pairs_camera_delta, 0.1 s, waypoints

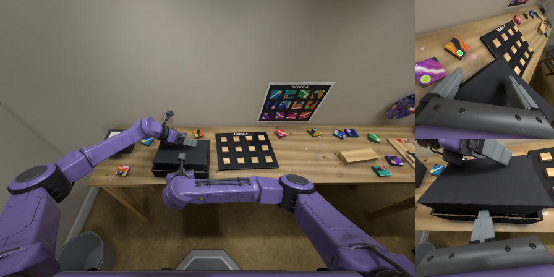R -106 138 666, -12 -8 99, 99 -12 11, 0. L -91 7 776, 74 24 63, 56 30 -77, 90. Base. Head 0 50. Camera 679, 0 -64 -77

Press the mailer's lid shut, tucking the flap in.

R: position x=+0 y=+6 z=-6 | L: position x=+0 y=+3 z=+4 rotation rx=+0.6 ry=-0.4 rz=+0.6 grip=-1 | head pan=-0.4 tilt=-0.1
